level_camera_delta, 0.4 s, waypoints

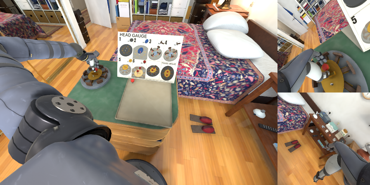R 476 260 163, 0 100 0, 97 0 23, 96, tips 15 -12 123, 21 106 124, 4 106 125, -13 107 122, -28 104 102. L -312 488 631, 0 100 -1, -6 -1 -100, 30, tips 15 -24 124, 24 -69 125, 7 -69 125, -10 -41 63, -22 -39 59. Base. Camera 554, 0 77 64, 100 0 0

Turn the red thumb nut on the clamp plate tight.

R500500500 L500500502500430500499t501499500i500500500m500501500r500500502l501500501 B500500500
